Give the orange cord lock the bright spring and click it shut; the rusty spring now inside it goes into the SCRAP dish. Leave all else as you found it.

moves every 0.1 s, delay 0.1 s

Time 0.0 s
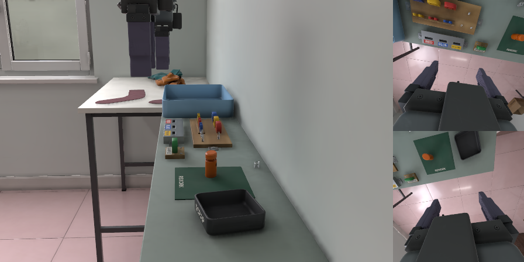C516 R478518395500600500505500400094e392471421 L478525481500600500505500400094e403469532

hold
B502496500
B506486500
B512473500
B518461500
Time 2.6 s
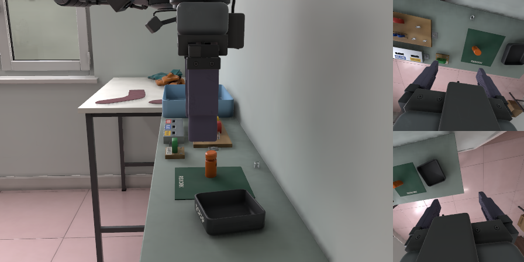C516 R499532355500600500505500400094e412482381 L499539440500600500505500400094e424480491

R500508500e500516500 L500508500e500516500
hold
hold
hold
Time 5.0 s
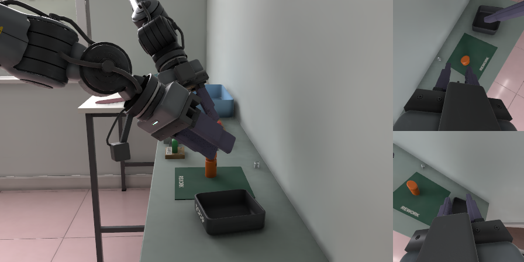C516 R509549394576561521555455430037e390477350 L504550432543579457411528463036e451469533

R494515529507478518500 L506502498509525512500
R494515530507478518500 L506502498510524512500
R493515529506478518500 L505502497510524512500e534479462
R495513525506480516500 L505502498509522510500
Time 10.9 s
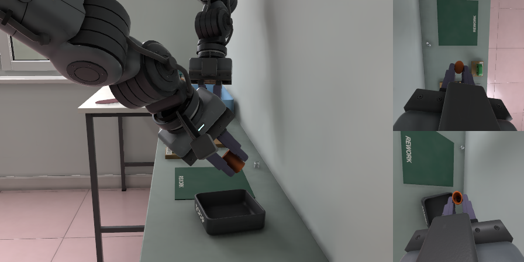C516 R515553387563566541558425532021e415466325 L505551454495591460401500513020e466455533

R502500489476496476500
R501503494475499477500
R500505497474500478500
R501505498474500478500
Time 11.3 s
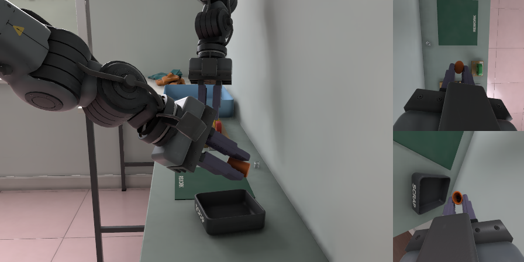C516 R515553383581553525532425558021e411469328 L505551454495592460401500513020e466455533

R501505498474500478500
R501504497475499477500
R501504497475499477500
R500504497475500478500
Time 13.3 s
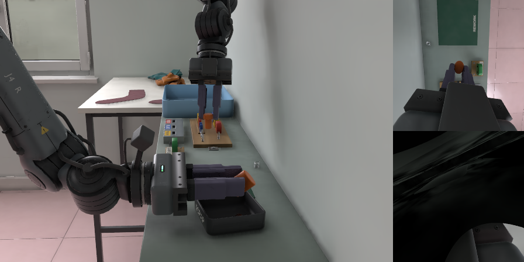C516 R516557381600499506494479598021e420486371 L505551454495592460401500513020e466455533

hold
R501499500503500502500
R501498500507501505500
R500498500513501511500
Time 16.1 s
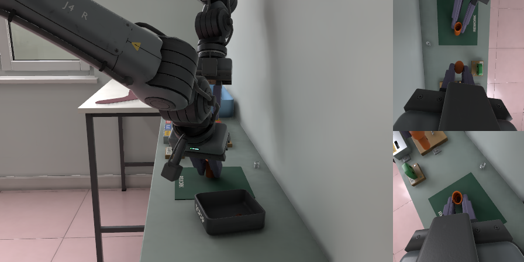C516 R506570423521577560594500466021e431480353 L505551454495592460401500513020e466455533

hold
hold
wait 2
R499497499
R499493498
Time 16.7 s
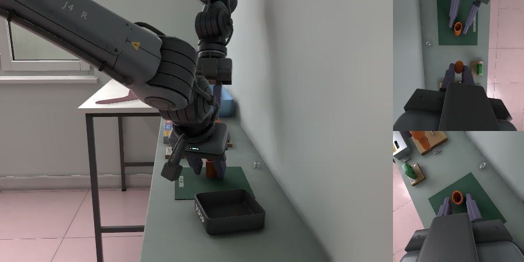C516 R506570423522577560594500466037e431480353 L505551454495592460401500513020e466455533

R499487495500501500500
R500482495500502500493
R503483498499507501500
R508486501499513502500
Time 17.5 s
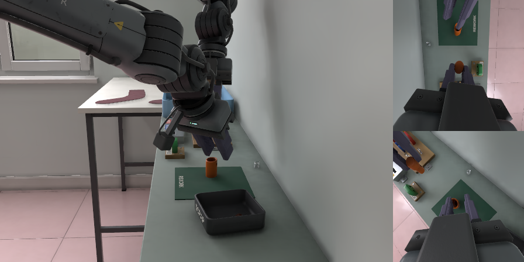C516 R511560423534579550581502441030e423482354 L505551453495592460401500513020e466455533

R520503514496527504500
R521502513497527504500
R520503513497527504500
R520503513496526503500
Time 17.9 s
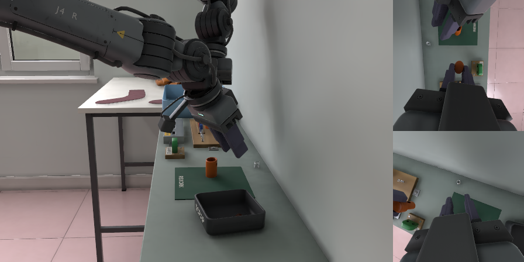C516 R519561429545584530550503414030e422485368 L505551454495592460401500513020e466455533

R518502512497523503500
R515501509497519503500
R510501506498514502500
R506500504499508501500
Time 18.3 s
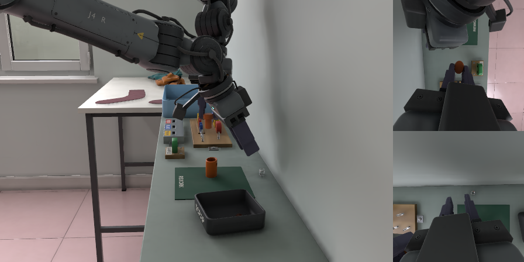C516 R527563435548587509517501402030e430485382 L505551454495592460401500513020e466455533

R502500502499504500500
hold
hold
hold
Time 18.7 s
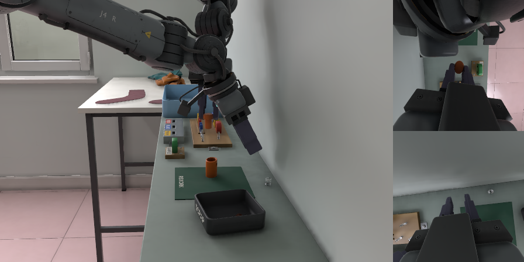C516 R528563436548588504509500400030e432484386 L505551454495592460401500513020e466455533

hold
R501500496
R501500490
R501499480500500499500
R500499472500501498500
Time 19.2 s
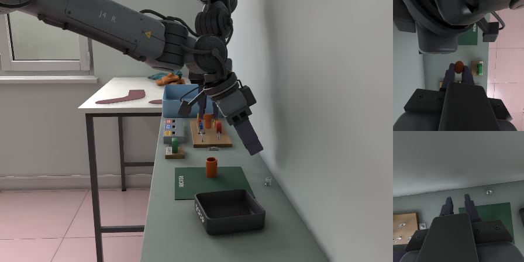C516 R529562433548588504509500400030e431485383 L505551454495592460401500513020e466455533

R500500466500502496500
R502500466500502494500
R501501473500502494500
R501500483501502495500
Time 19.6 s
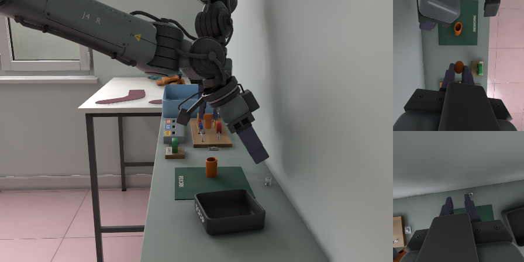C516 R529562420553585503507499400030e427485376 L505551454495591460401500513020e466455533

R500500492
hold
hold
hold
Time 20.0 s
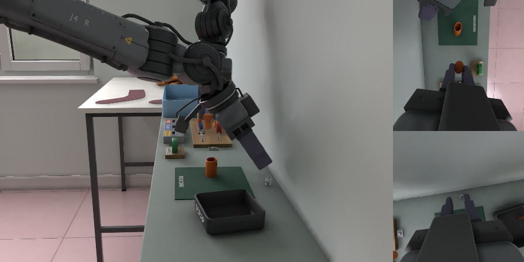C516 R530562415557582503505500400030e424485373 L505551454495592460401500513020e466455533

hold
hold
hold
R500500501
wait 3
R501502500
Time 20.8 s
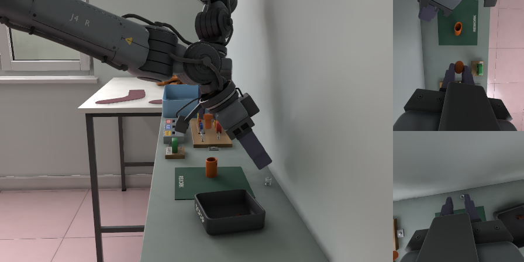C516 R530562416557582503505500400030e424485374 L505551454495592460401500513020e466455533

R502504499
R504507498
R505511497
R506511497
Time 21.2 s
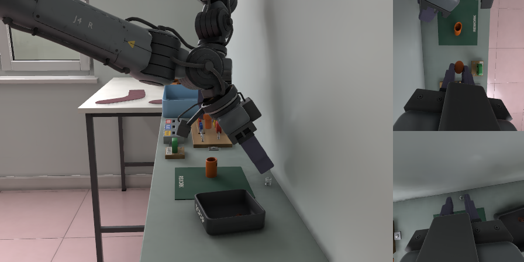C516 R531566415557582503505500400030e426485375 L505551454495592460401500513020e466455533

R505511497
R504508498
R503505499
hold
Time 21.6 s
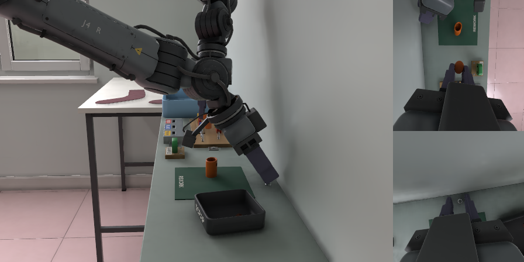C516 R533569414557582503505500400030e429485376 L505551454495592460401500513020e466455533

hold
R499500500500500500470
hold
hold
hold
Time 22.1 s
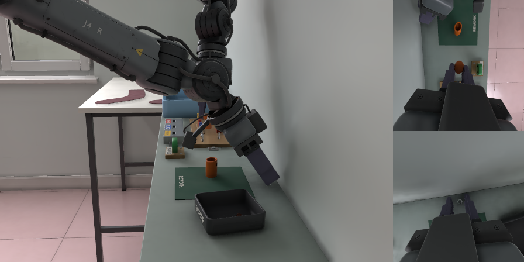C516 R533569414557582503505500400023e429485376 L505551454495592460401500513020e466455533

hold
hold
hold
hold
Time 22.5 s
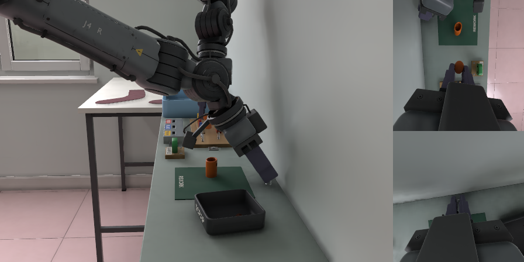C516 R533569414557582503505500400010e429485376 L505551454495592460401500513020e466455533

R498496501
R495492502500499500500
R489489505500496500500
R483486508500491500500e484501482
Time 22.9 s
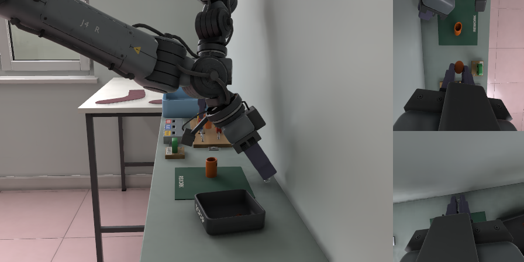C516 R531567415557582504507500400010e426485374 L505551454495592460401500513020e466455533

R476486510500484500500
R472487511500477500500
R470489513500473500500
R471491514500471500500
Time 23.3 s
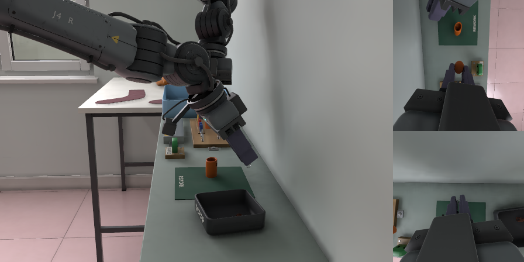C516 R522561418554582516529500404010e419485365 L505551454495591460401500513020e466455533

R473493513500472500500
R476494510501476501500
R485496507501485501500
R495499502
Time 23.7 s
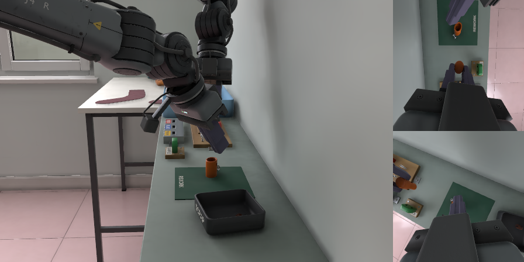C516 R510558424544582536564500423000e416483355 L505551454495591460401500513020e466455533

hold
hold
R500500500500498500537
R499500500501496500500
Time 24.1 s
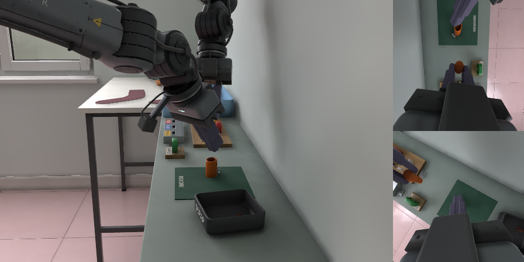C516 R508558424541583538568500427000e417482354 L505551454495592460401500513020e466455533

R498500499501493499500
R498501498502489498500
R498501498503486498500
R497501498503484499500
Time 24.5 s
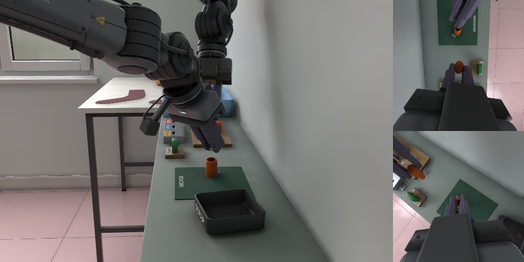C516 R507558424538581544576500435019e418481352 L505551454495592460401500513020e466455533

R497501499502483499500
R497502499503483498500
R497505498503486498500
R497508498502489499500
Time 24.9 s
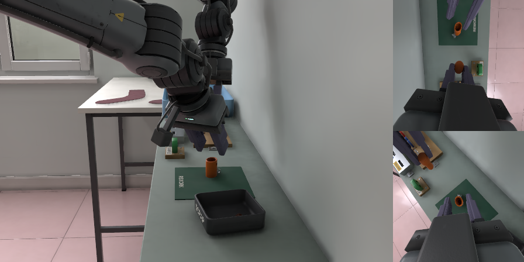C516 R506559423526578557591500458037e427479347 L505551454495592460401500513020e466455533

R498513500501493500500
R499518500500496500500
R500518500
R500516500
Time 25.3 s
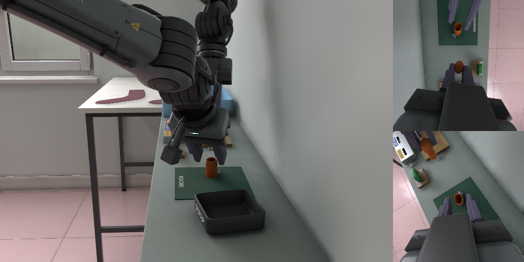C516 R506564423521577560594500467037e431479349 L505551454495592460401500513020e466455533

R500511500
R500507500500500500500
hold
R500501500
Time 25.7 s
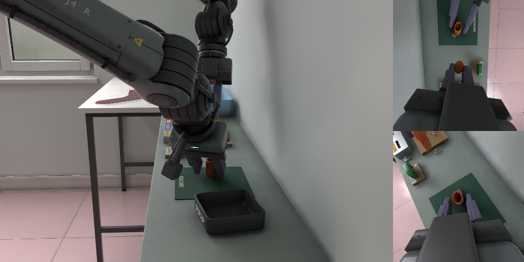C516 R505570423521577561594500467037e432479351 L505551454495592460401500513020e466455533

R500500500500500500463
hold
hold
hold
hold
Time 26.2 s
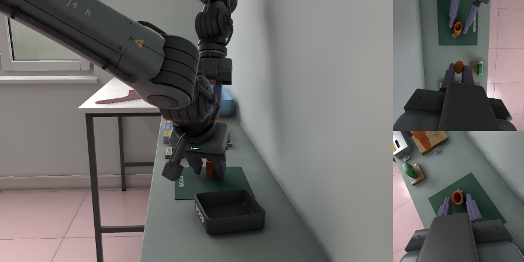C516 R506570423521577561595500467032e432479351 L505551454495592460401500513020e466455533

hold
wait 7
R500500499
hold
hold
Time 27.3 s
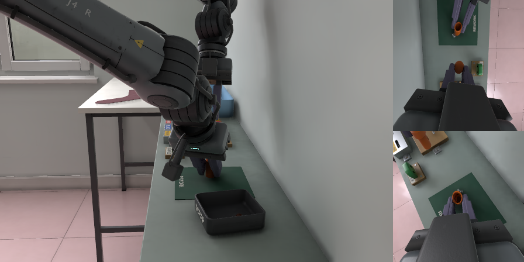C516 R506570423521577561594500467021e432479351 L505551454495592460401500513020e466455533

hold
R499500499
R497499497
R494498493
R493497490
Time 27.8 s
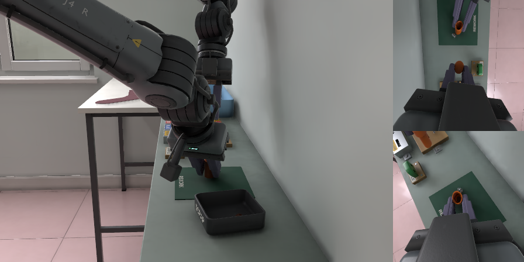C516 R505569422521577560594500467021e432479351 L505551454495592460401500513020e466455533

R492498488
R491501487
R492502490
R495502493
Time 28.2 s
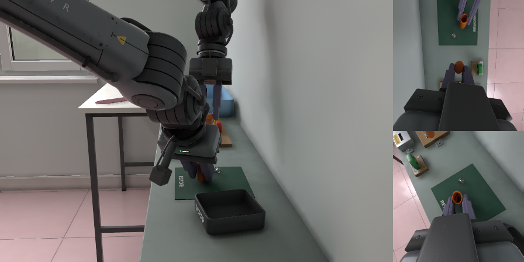C516 R501569416521577560594500467021e428478346 L505551454495591460401500513020e466455533

R498502497
R499501499500500500516
hold
hold
hold
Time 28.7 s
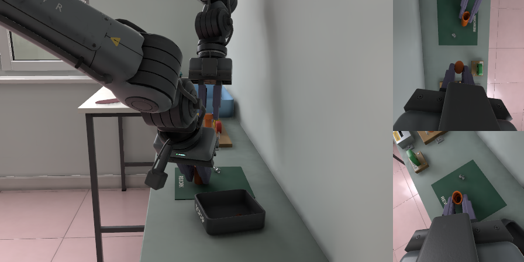C516 R500570415521577561594500467021e427478345 L505551454495592460401500513020e466455533

hold
hold
hold
hold
R500497500498501501500
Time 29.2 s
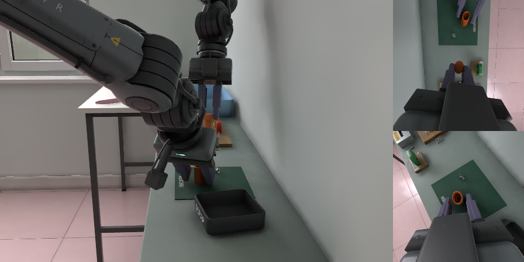C516 R500570415521577560594500467037e427478345 L505551454495592460401500513020e466455533

R500493500495502502500
R501487500490504504500
R501483500486507507500
R502482502486512509500
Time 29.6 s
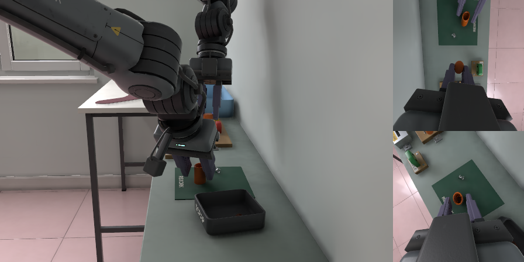C516 R500565415520584550593500463037e426478344 L505551454495591460401500513020e466455533

R503484503487517509500
R504489504491523509500
R505495506495528509492
R506500507497530508500
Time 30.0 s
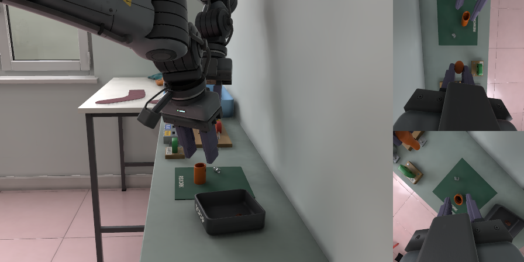C516 R501560416519593532581503441037e426480349 L505551454495592460401500513020e466455533

R507502507498532507500
R506502507498533507500
R506502507498532507500
R507502507499532506500
